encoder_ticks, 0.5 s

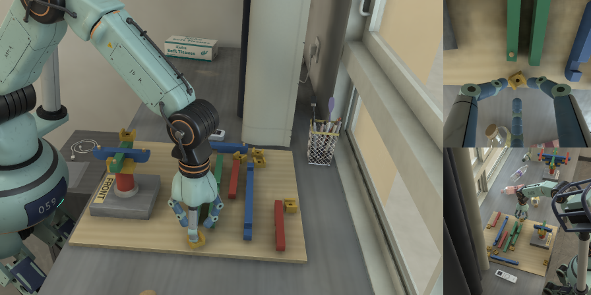R joints 4 27 92 1 50 3, 511 -36 863, 1 0 -100, 99 -13 1, 39, tips 0 -27 146, 24 14 147, -24 14 146. Torso joints 186. Base. Camera 801 -591 1466, -33 77 -54, 91 41 3
2094,2352,3098,2061,2616,2080,39,0,-27,146,24,14,147,-24,14,146,186,0,0,2048

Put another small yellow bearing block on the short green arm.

2094,2359,3098,2061,2609,2078,39,0,-28,146,24,14,147,-24,14,146,186,0,0,2048
